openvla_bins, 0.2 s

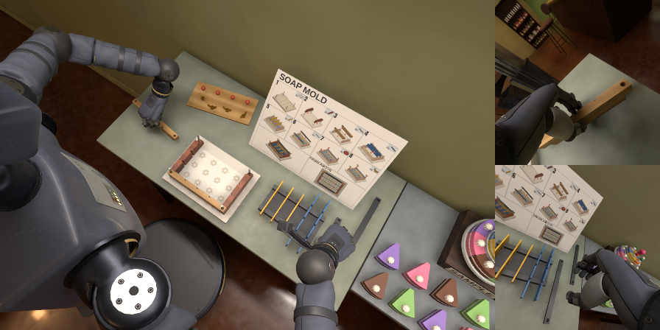R 199 200 842, -1 38 93, 75 -61 25, 36, tips 15 21 125, 21 73 125, 4 72 125, -12 73 122, -27 75 109. L -333 -163 1169, 0 38 93, 70 -66 27, 13, tips 15 -31 124, 23 -59 126, 6 -59 125, -9 -40 63, -21 -39 56. Base. Camera 1054, 1 -38 -93

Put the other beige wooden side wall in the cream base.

128 128 128 128 128 128 96 128 128 128 128 128 128 128 128 128 128 128 128 128 128 128 128 125 122 128 128 128 0 128 128 128 128 128 128 128 128 128 127 128 127 128 128 128 128 128 128
